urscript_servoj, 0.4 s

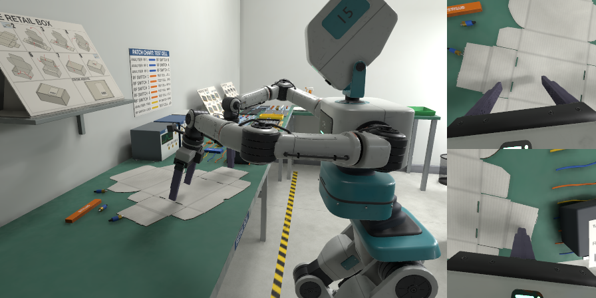R joints 115 49 -116 100 -75 80 -108, 474 -262 34, 1 1 -100, -44 -90 -1, 0. L joints 95 16 -90 70 -95 76 -135, 618 41 45, 29 -14 -95, -19 -98 8, 110. Torso joints 226. Base. Camera 351 1033 461, 11 -96 -26, -99 -12 -1
servoj([2.0101, 0.8518, -2.0296, 1.7378, -1.3096, 1.4019, -1.8835]) # right
rq_move(255) # right
servoj([1.6544, 0.2820, -1.5769, 1.2273, -1.6586, 1.3302, -2.3557]) # left
rq_move(36) # left
set_torso([0.226])
set_base([0.000, 0.000, 0.0000])

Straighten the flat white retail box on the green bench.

servoj([1.9867, 0.9030, -2.0504, 1.7668, -1.3462, 1.3769, -1.8356]) # right
servoj([1.5918, 0.2698, -1.5478, 1.0360, -1.7610, 1.0514, -2.5398]) # left
set_base([0.000, 0.000, 0.0007])
